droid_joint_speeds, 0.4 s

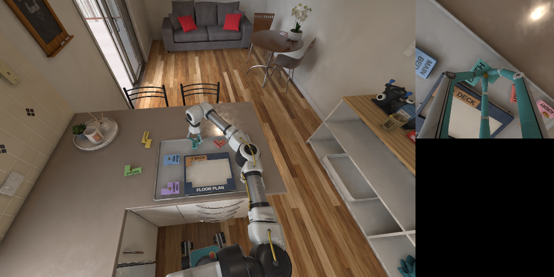R joints 93 15 -85 43 -96 89 -64, 741 -74 63, 9 0 -100, 4 -100 1, 8, tips 0 -8 199, 10 7 199, -9 5 199. Torso joints 343. Base. Camera 89 -19 960, 59 -12 -80, -20 -98 0

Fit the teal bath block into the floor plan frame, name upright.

[0.02, 0.46, 0.00, 0.76, 0.00, 0.14, 1.33, 1.00, 0.000, 0.004, -0.001, -0.007, -0.005, -0.004, 0.009, -0.004, -0.004, 0.000, 0.000, 0.000, 0.000]
